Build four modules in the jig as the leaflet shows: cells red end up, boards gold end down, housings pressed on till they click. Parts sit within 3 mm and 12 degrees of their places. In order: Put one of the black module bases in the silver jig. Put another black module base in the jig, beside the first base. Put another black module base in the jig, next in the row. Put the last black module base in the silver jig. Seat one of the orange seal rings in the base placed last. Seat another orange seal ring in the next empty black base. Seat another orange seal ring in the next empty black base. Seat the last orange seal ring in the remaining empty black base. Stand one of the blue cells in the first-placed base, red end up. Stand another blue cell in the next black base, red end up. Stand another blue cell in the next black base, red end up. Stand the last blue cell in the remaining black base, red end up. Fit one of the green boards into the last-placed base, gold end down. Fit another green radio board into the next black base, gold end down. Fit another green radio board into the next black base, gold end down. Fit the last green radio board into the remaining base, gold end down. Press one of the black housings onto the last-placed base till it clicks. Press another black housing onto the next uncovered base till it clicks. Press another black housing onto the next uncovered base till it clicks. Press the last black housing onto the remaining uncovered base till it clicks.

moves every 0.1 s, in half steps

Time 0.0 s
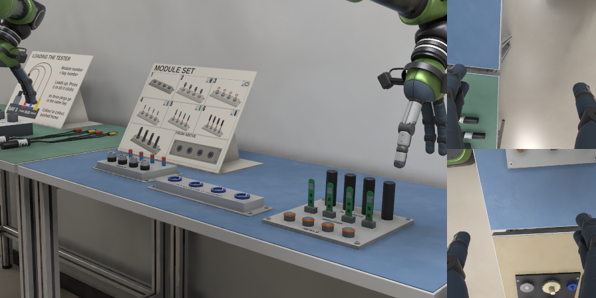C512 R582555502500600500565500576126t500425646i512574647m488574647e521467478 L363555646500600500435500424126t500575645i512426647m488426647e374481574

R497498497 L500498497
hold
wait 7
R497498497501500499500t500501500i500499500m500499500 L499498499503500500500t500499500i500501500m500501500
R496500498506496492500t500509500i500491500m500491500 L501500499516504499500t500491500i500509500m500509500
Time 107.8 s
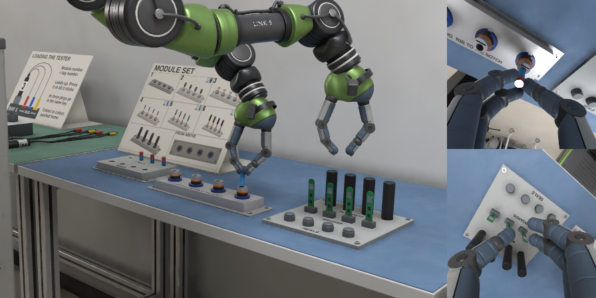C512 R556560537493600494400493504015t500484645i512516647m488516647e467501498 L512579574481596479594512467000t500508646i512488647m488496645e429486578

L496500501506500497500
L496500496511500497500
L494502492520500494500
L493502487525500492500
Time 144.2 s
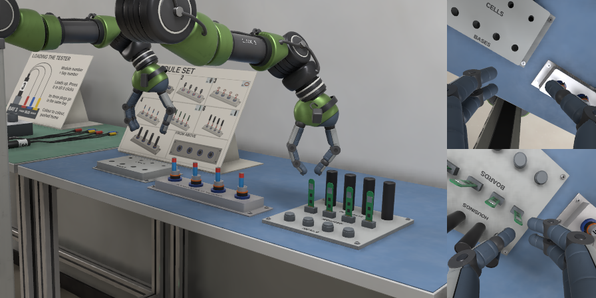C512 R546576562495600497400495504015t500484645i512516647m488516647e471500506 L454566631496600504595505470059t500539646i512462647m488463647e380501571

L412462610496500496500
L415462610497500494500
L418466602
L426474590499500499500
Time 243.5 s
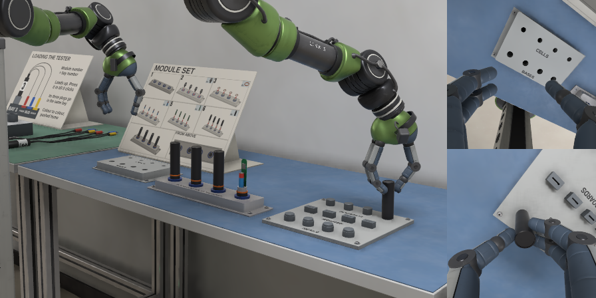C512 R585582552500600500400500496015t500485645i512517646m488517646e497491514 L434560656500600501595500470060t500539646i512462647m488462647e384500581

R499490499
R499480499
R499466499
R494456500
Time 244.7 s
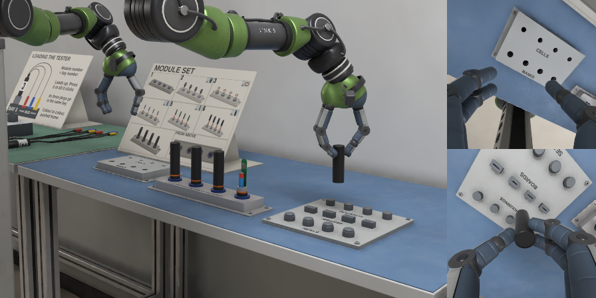C512 R558565560500600501400500495015t500485645i512517646m488517646e473500505 L434560656500600501595500470060t500539646i512462647m488462647e384500581

R364466537503500503500
R364466537
R364466537503500503500
R364466537
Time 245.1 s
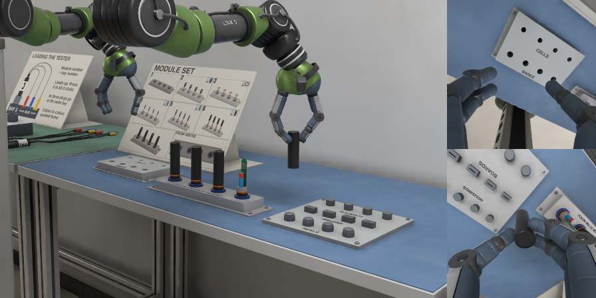C512 R535559566499600502400499495015t500485645i512517646m488517646e463501498 L434560656500600501595500470060t500539646i512462647m488462647e384500581

R373470534501500504500
R387476531
R415488523t500510497m500489496
R443502514
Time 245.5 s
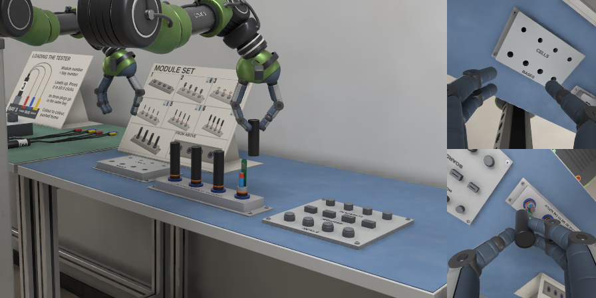C512 R516555572498600502400498495015t500485645i512517646m488517646e459501493 L434560656500600501595500470060t500539646i512462647m488462647e384500581

R470506507
hold
R497500500501500501500
R499500499
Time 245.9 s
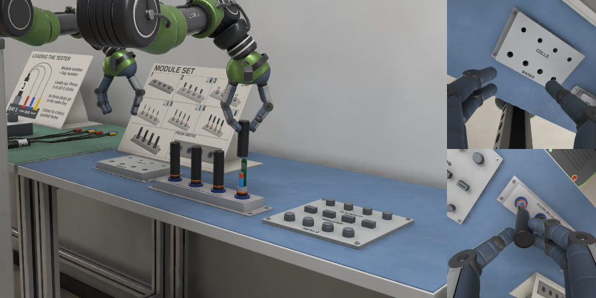C512 R512556573497600502400498495015t500484645i512516646m488517646e459501493 L434560657500600501595500470060t500539646i512462647m488462647e384500581

hold
hold
hold
R499506499500500497500
R499514499499500496500
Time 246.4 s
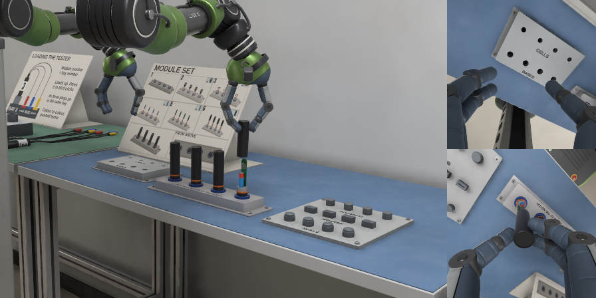C512 R512556573497600503400498496015t500484645i512516646m488517646e459501492 L434560656500600501595500470060t500539646i512462647m488462647e384500581

R499532499499500496500
R499546499
R499558499
R499562499
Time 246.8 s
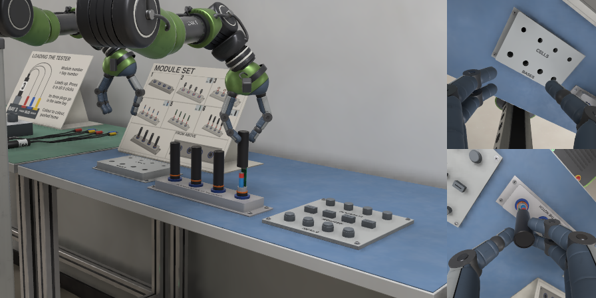C512 R512562573499600502400499496015t500484645i512516646m488517646e459501493 L434560656500600501595500470060t500539646i512462647m488462647e384500581

R499554499
R500542497
R500526497501500499500
hold
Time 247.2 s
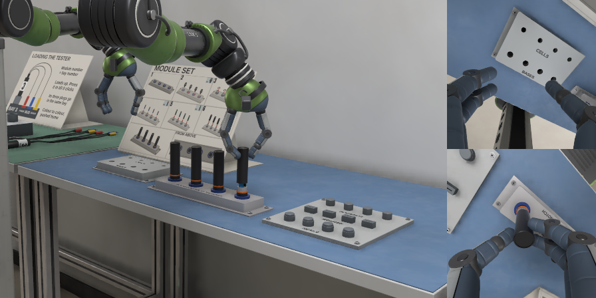C512 R512571573499600502400499496015t500484645i512516646m488517646e459501493 L434560656500600501595500470060t500539646i512462647m488462647e384500581

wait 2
R499498499
hold
R499500499
R499504499
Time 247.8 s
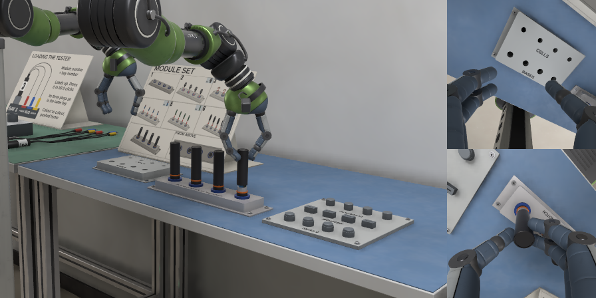C512 R512571573500600502400500496015t500484645i512516646m488517646e459501493 L434560656500600501595500470060t500539646i512462647m488462647e384500581

R499506499
R500506500
R500504500
R500504497i500492497m500490496
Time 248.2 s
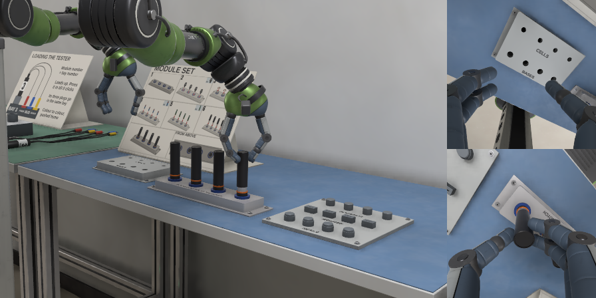C512 R512572573500600502400500496015t500484645i512516646m488517646e459501494 L434560656500600501595500470060t500539646i512462647m488462647e384500581

R500506497
R500508497
R499510499
R499510499
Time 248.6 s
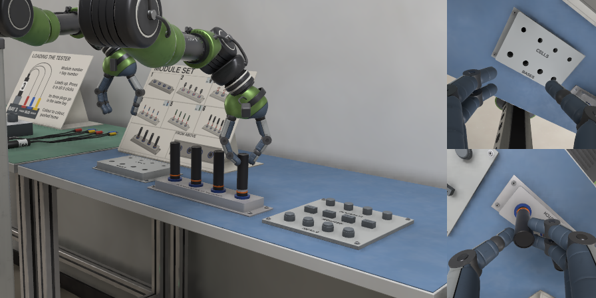C512 R512574573500600502400500496015t500484645i512516646m488516646e459501494 L434560656500600501595500470060t500539646i512462647m488462647e384500581

R499512499
R499510499
hold
R499506496
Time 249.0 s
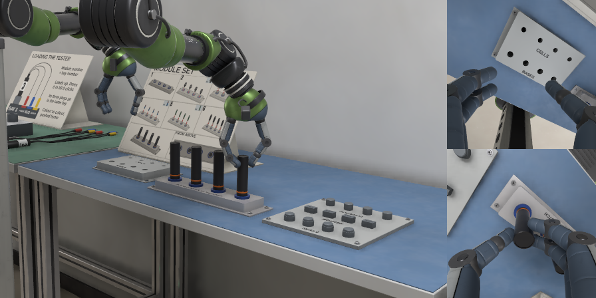C512 R512575573500600503400500495015t500484645i512516646m488516646e459501494 L434560656500600501595500470060t500539646i512462647m488462647e384500581

hold
R500500497
hold
hold
R499500499
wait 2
Rt500511496i500493498m500491497
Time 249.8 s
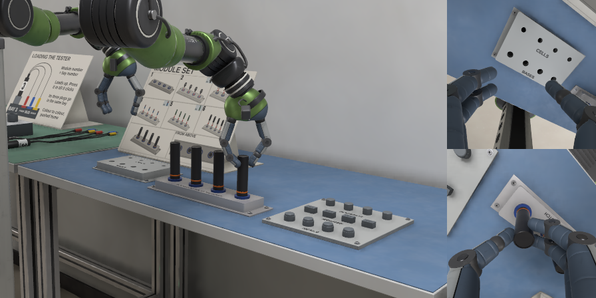C512 R512575573500600502400500495015t500484645i512516646m488516646e459501494 L434560656500600501595500470060t500539646i512462647m488462647e384500581

Rt500505498i500497499m500496499
Rt500499500i500501500m500501500
Rt500498500i500501500m500501500
Rt500497500i500502500m500503500
Rt500496500i500504500m500504500
Rt500494500i500506500m500505500
hold
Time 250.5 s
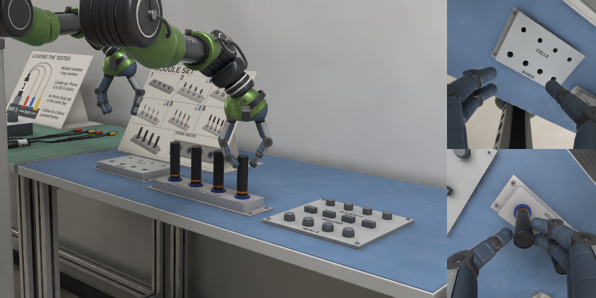C512 R512575573500600502400500496024t500479645i512521646m488521646e459501494 L434560656500600501595500470060t500539646i512462647m488462647e384500581

Ri500502501m500502501
R500494497
R500486497
R500476497
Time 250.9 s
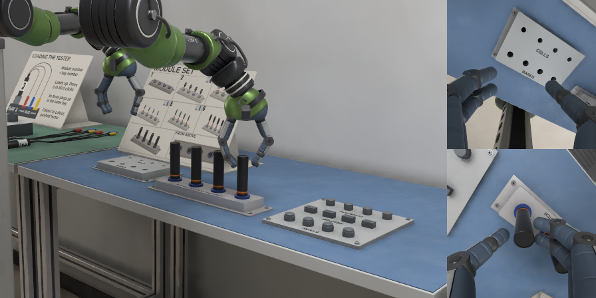C512 R512574573500600502400500496030t500476645i512523647m488523647e459501494 L434560656500600501595500470060t500539646i512462647m488462647e384500581

R499464499t500499500i500501500
R507456490t500491500i500509500m500509500
R521452479t500485500i500515500m500515500
R545454460
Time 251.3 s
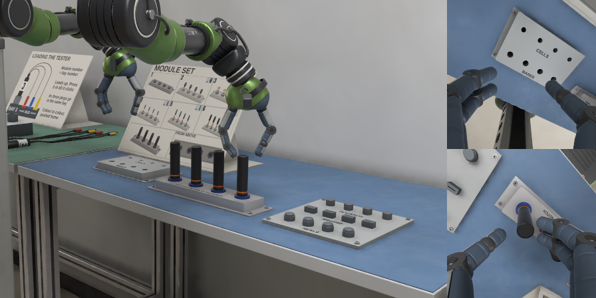C512 R513568572500600502400500496043t500469646i512529647m488530647e459501492 L434560656500600501595500470060t500539646i512462647m488462647e384500581

R565460443
R582464429
R591468421
R589472422
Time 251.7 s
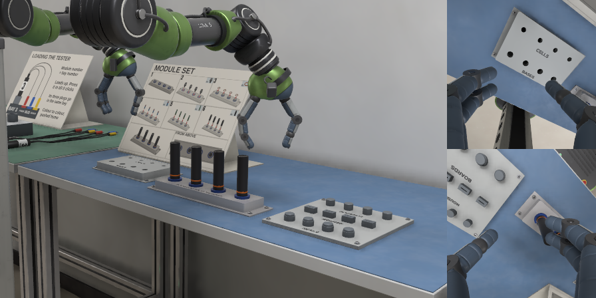C512 R526562562499600503400499495059t500461645i512537647m488538647e457501490 L434560656500600501595500470060t500539646i512462647m488462647e384500581

R582478429
R562488446
R542500463
R523506480
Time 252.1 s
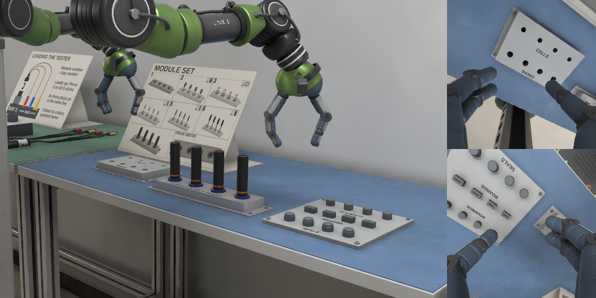C512 R537559552499600503400499495059t500461645i512537647m488538647e457501491 L434560656500600501595500470060t500539646i512462647m488462647e384500581

hold
hold
hold
hold
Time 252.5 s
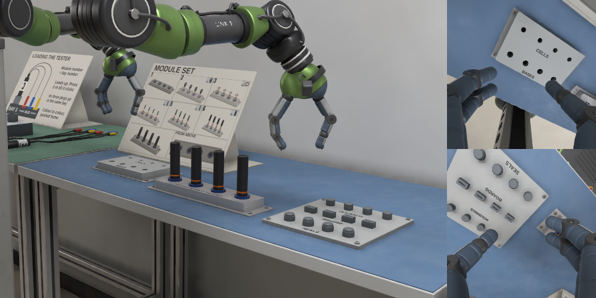C512 R539560551500600503400500496059t500461645i512537647m488538647e457501491 L434560656500600501595500470060t500539646i512462647m488462647e384500581

hold
hold
hold
hold
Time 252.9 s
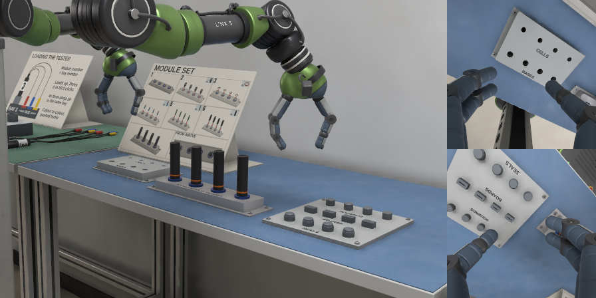C512 R539560551500600502400500496059t500461645i512537647m488538647e457501491 L434560656500600501595500470060t500539646i512462647m488462647e384500581

hold
hold
hold
hold
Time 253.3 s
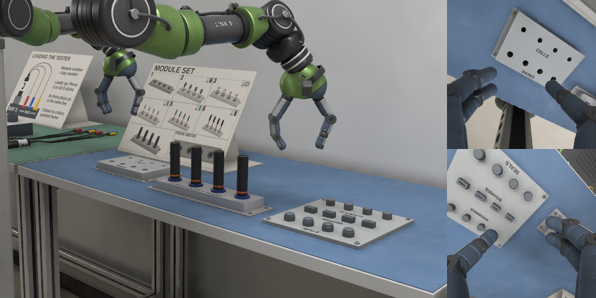C512 R539560551500600502400500496059t500461645i512537647m488538647e457501491 L434560656500600501595500470060t500539646i512462647m488462647e384500581

done
